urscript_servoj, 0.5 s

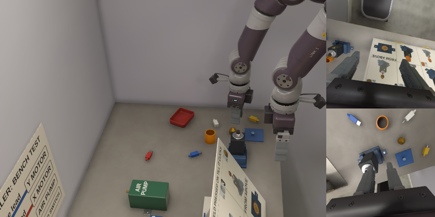R joints -3 37 32 90 -1 20 -164, 446 -173 158, 1 0 -100, -21 -98 0, 30. L joints -18 7 25 120 0 27 18, 336 99 298, 0 0 -100, 0 100 0, 94. Torso joints 910. Base. Camera 459 957 1088, 16 -77 -62, -99 -15 -7
servoj([-0.0455, 0.6519, 0.5570, 1.5768, -0.0159, 0.3497, -2.8678]) # right
rq_move(174) # right
servoj([-0.3164, 0.1243, 0.4421, 2.0999, -0.0009, 0.4769, 0.3171]) # left
rq_move(0) # left
set_torso([0.910])
set_base([0.000, 0.000, 0.0000])

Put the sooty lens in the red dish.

servoj([-0.1529, 0.6874, 0.5655, 1.5563, -0.0057, 0.3342, -2.8785]) # right
servoj([-0.3166, 0.1238, 0.4423, 2.1004, 0.0000, 0.4757, 0.3164]) # left
set_base([0.000, 0.000, 0.0002])
